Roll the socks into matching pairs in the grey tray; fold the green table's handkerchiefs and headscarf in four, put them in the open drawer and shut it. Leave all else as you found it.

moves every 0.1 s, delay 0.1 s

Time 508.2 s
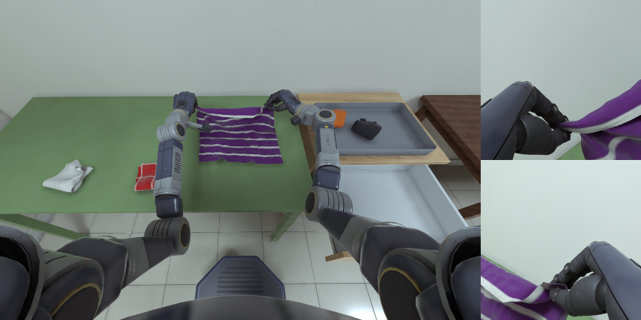C555 R528629406437567540475435571000t517543624i522551626m507549627r487547622l472549609e556617293 L452629405498574567491567426000t513457624i522453625m507450627r487453622l472451609e455626275 E500556

R499515504503501499500 L499515505502501498500
R500515502503501499500 L500514503502501498500
R501513496 L500514497501501499500
R503510490501501500500 L502512491
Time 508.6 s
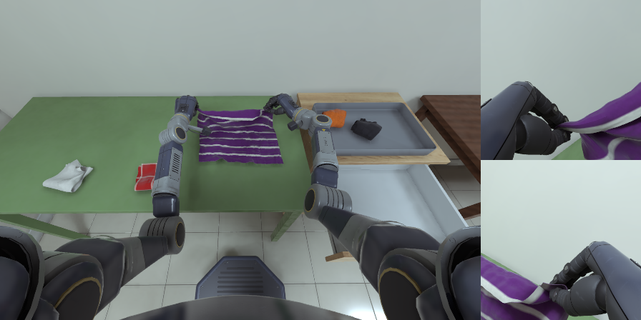C555 R529636408438566543476432569000t517543624i522551626m507549627r487547622l472549609e556615294 L452635407501572569491569428000t513457624i522453625m507450627r487453622l472451609e451626276 E500556

R505510483 L504510484
R507509477 L506508478
R508508475e497513481 L507508476
R507508476 L507508477
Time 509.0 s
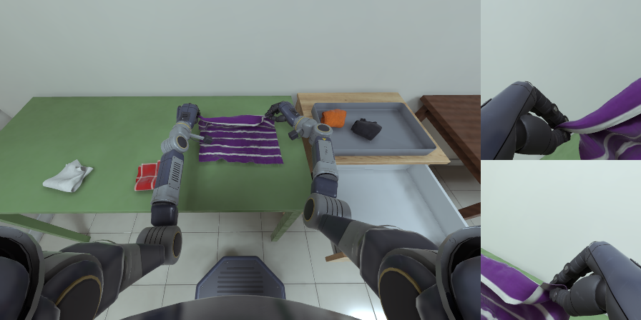C555 R531641402439566544476431569000t517543624i522551626m507549627r487547622l472549609e556620288 L453641401501572569491569428000t513457624i522453625m507450627r487453622l472451609e451629269 E500556

R506508476 L506507477
R506507476 L505507477
R505506476 L505507477
R505507477 L505507477
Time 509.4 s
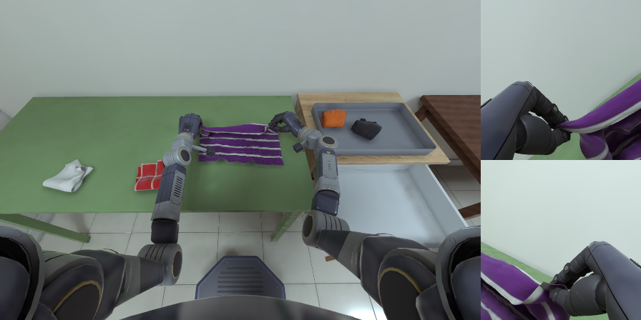C555 R534644392439566544476432569000t517543624i522551626m507549627r487547622l472549609e555626278 L456644391501572569491569428000t513457624i522453625m507450627r487453622l472451609e451632259 E500556

R505509478 L504508479
R505510480 L504509481
R504510482 L503511482
R504511483 L504511483
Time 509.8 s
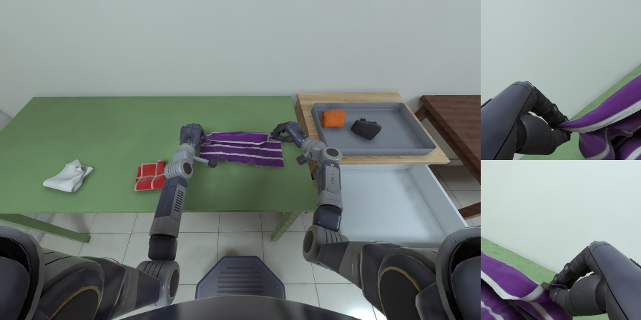C555 R536648382439566544477432569000t517543624i522551626m507549627r487547622l472549609e554629270 L458648382501572570491569428000t513457624i522453625m507450627r487453622l472451609e451633250 E500556

R504511484 L504511484
R503510485 L503511486
R503510487 L502510488
R502509489 L503508490
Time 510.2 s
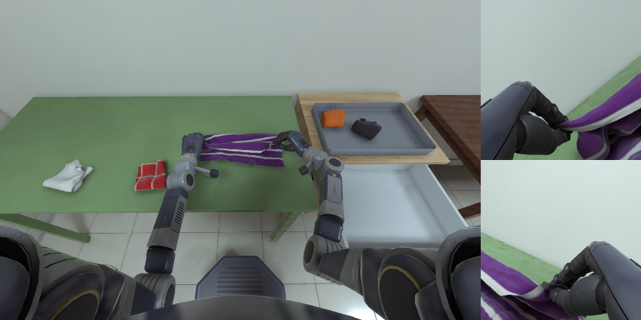C555 R538653375439566544476431569000t517543624i522551626m507549627r487547622l472549609e554631264 L459653375501572569491569428000t513457624i522453625m507450627r487453622l472451609e449633244 E500556

R501505494 L502504494
L500501497500500499500
hold
hold
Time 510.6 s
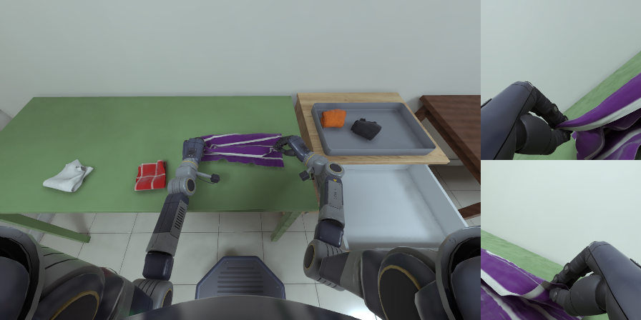C555 R539656373439565544477431569000t517543624i522551626m507549627r487547622l472549609e554631262 L460656373502572569491569428000t513457624i522453625m507450627r487453622l472451609e449633242 E500556

hold
hold
L501499500
hold
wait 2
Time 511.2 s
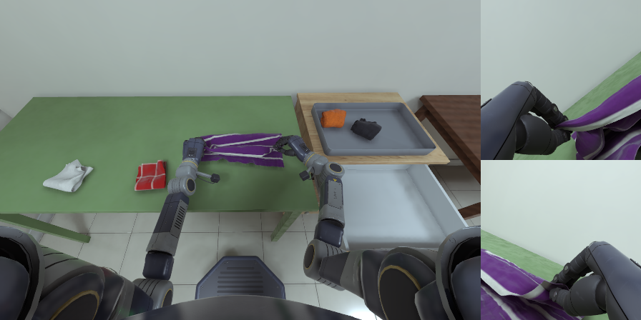C555 R539656373439566544476432569000t517543624i522551626m507549627r487547622l472549609e554631262 L460656373502572569491569428000t513457624i522453625m507450627r487453622l472451609e449633242 E500556

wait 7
Le496500501
Le495500501
L500499499e495500501
Le494500501
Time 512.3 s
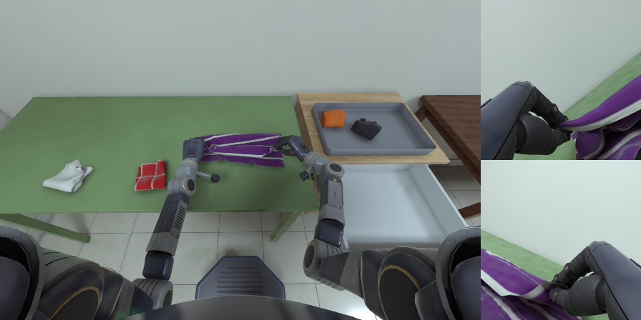C555 R539656373439566544476432569000t517543624i522551626m507549627r487547622l472549609e554631262 L460656373502572569491569428000t513457624i522453625m507450627r487453622l472451609e449633242 E500556

Le494500501
Le493500501
Le493500502
Le492500502
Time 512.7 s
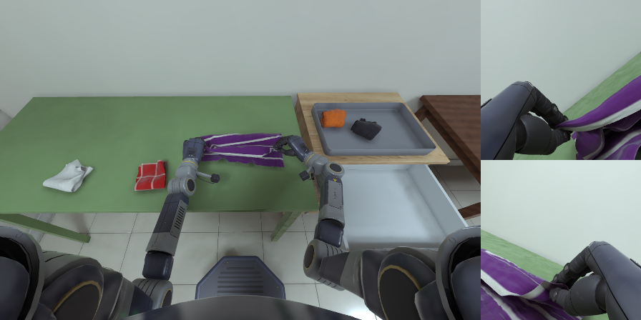C555 R539656373439566544476432569000t517543624i522551626m507549627r487547622l472549609e554631262 L460656373502572569491569428000t513457624i522453625m507450627r487453622l472451609e449633242 E500556

Le491500502
Le489500502
Le488500502
R500499498 L500499499e487500502
R500500495500501499500 L499499495502501500500e492500497
R500502492501502498500 L498500491e499498493
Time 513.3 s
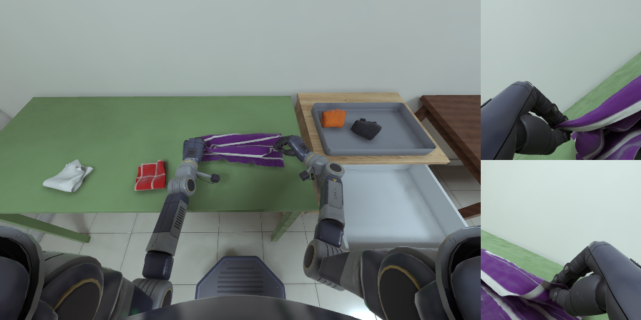C555 R539656373439566544476432569000t517543624i522551626m507549627r487547622l472549609e554631262 L460656373502572569491569428000t513457624i522453625m507450627r487453622l472451609e448633242 E500556

R500502490502502498500 L499502487501503499500e510499489
R500503489502502498500 L500504482502504498500e518498485
R500504490502503498500 L501502482504505497500
R500506491502503497500 L502499483507506496500
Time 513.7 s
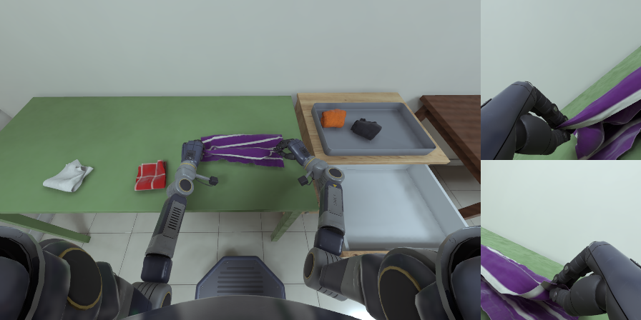C555 R539657369442566547476431568000t517543624i522551626m507549627r487547622l472549609e553632257 L459659370502574568490567427000t513457624i522453625m507450627r487453622l472451609e449633239 E500556

R500506492502503497500 L500497487508504496500
R500506494502503498500 L497498491507502497500
R499506495502502498500 L497505494502502498500
R499505497501502498500 L498509495
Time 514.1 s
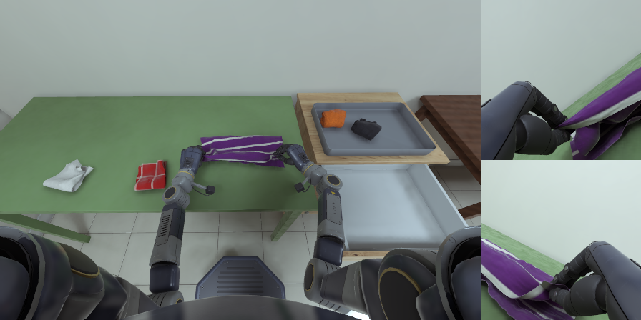C555 R539660366447567552477430567000t517543624i522551626m507549627r487547622l472549609e553633252 L460660365509569572489572432000t513457624i522453625m507450627r487453622l472451609e458632235 E500556

hold
hold
R500499499
hold
hold
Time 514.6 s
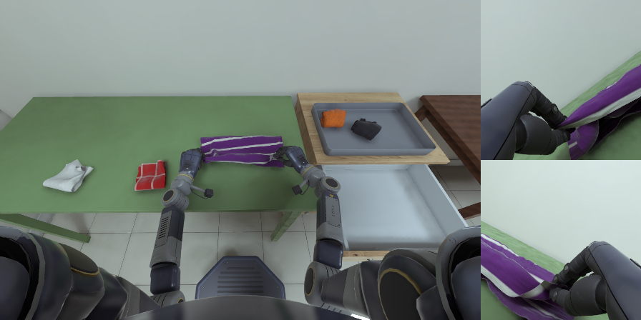C555 R539662366449567553477430567000t517543624i522551626m507549627r487547622l472549609e552633250 L459662364511569571489572432000t513457624i522453625m507450627r487453622l472451609e458632235 E500556

hold
hold
R499499500
L500500499
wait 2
R500494502 L500492504500498500500
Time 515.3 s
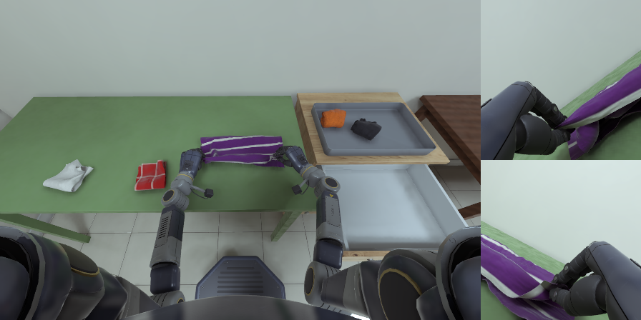C555 R539662366449567553477430567000t517543624i522551626m507549627r487547622l472549609e553633250 L459662364511569571489572432000t513457624i522453625m507450627r487453622l472451609e458632235 E500556

R500489505 L500485509499495500500
R499487507500499501500 L499483512499493501500
R498487508499499501500 L499482514500493502500
R498486510499499500500 L499480515500492501500
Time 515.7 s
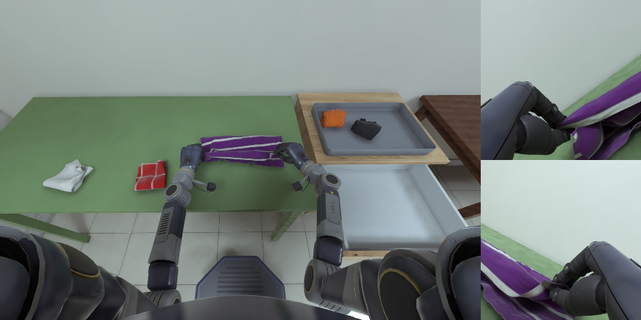C555 R539658368448567553477429567000t517543624i522551626m507549627r487547622l472549609e553633252 L459657368506570571493571430000t513457624i522453625m507450627r487453622l472451609e454633237 E500556

R498486511499499500500 L499480517500491501500
R498486512499499501500 L499480519499491501500e470499527
R497485513499498501500 L498479522498490501500e472497535
R496484515499498502500 L498479525498489502500
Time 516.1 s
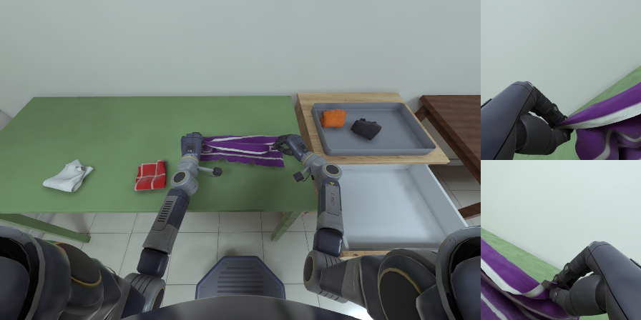C555 R538652373447568551477431568000t517543624i522551626m507549627r487547622l472549609e553632257 L458649376495571570501571429000t514457624i522452625m507450627r487453622l472451609e442633245 E500556

R497485516499498502500 L497479527498488502500
R496486517499498502500 L498481528498488502500
R496487517499498501500 L497484529498488502500
R496490517499499501500 L497488529498489502500
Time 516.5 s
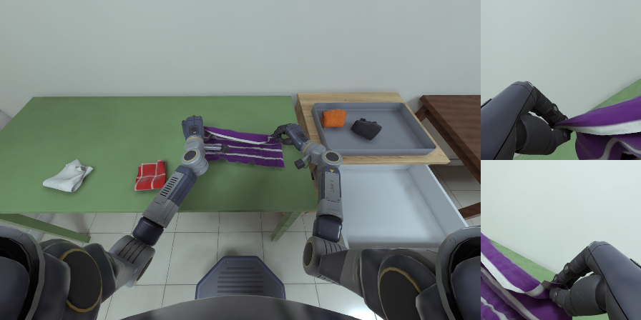C555 R536646380443567548476431568000t517543624i522551626m507549627r487547622l472549609e554631266 L457640388482573566512568428000t514457624i522452625m507450627r487453622l472451609e433628265 E500556

R496492518499499501500 L497493529498490502500
R496493518499499501500 L497497529498490502500
R497494517499499501500 L498499528498491502500
R497496516499499501500 L498499526498493502500
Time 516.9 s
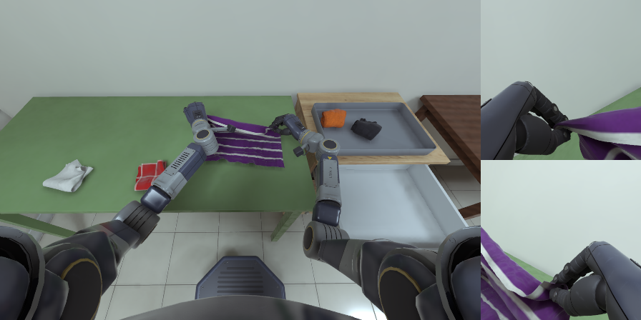C555 R534642389441567545476432569000t517543624i522551626m507549627r487547622l472549609e555628274 L455637402469574559522566428000t514457624i522452625m507450627r487453622l472451609e435620284 E500556

R497497515499499501500 L497499524498493501500
R497497513 L498500521498494501500
R497497511 L498500518499495501500e516478525
R497498507 L499499511500496501500
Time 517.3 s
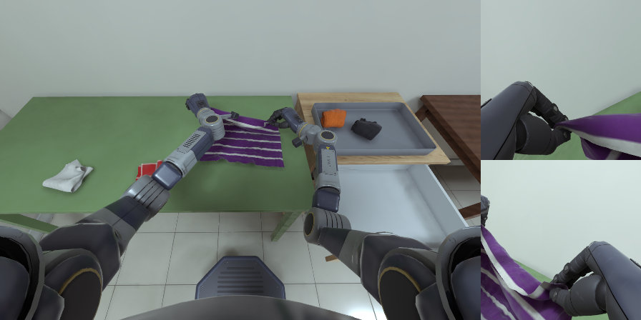C555 R532641396440567543476433570000t517543624i522551626m507549627r487547622l472549609e556624282 L454638413462575553528564429000t514457624i522452625m507450627r487453622l472451609e441611297 E500556

R498499502500500500500
hold
R500499498
L499499499
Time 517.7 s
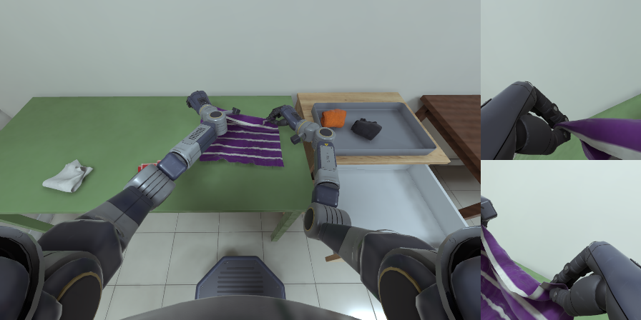C555 R532641398439567543476433570000t517543624i522551626m507549627r487547622l472549609e556623284 L453638416459575552530565430000t514457624i522452625m507450627r487453622l472451609e444607301 E500556

hold
hold
R500500499
hold
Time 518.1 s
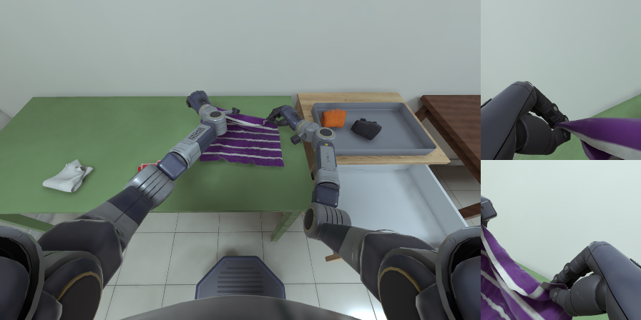C555 R532641398440567543476433570000t517543624i522551626m507549627r487547622l472549609e556623284 L453638416459575552530565430000t514457624i522452625m507450627r487453622l472451609e444607301 E500556

hold
hold
hold
hold
R501499495 L500499492
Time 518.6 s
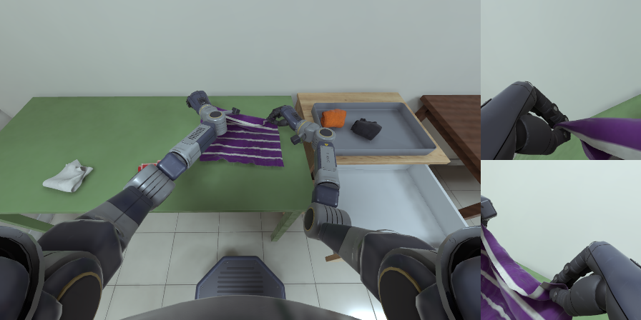C555 R532641398440567543476433570000t517543624i522551626m507549627r487547622l472549609e556623284 L453638416459575552530565430000t514457624i522452625m507450627r487453622l472451609e444607301 E500556

R502499491 L500499485501501499500
R502500488 L500500481
R501500487 L499501479501501499500
R502501487 L499501478501501499500
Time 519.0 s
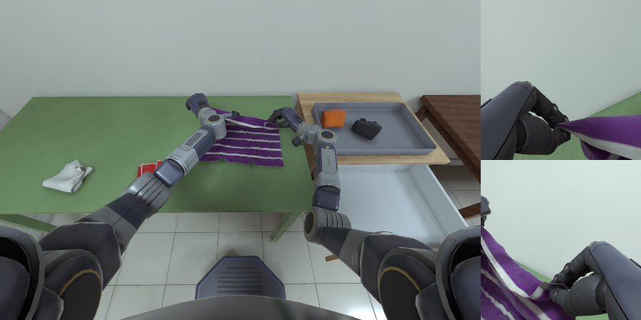C555 R533641395440567543476433570000t517543624i522551626m507549627r487547622l472549609e556624281 L454638411460575553530565430000t514457624i522452625m507450627r487453622l472451609e441612296 E500556

R502502486 L500502478501501499500
R502503484 L501503476501501499500
R503504483 L501504475e492512481
R503505482501501499500 L501506474502501500500e493511480
